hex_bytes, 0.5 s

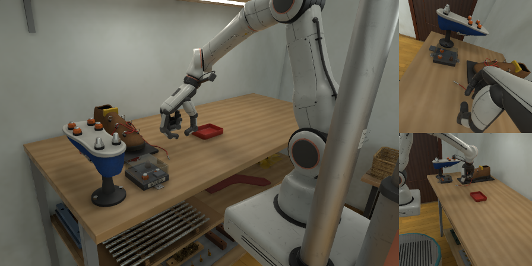R -47 393 922, 21 97 -9, -92 16 -35, 8, tips 24 45 154, 25 88 157, 9 62 105, -14 57 93, -30 55 85. Base. Camera 445, 2 37 93, 100 -4 0

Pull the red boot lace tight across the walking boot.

7E98078656615B8532F06800800800800800800800800800800800800800800800800800800
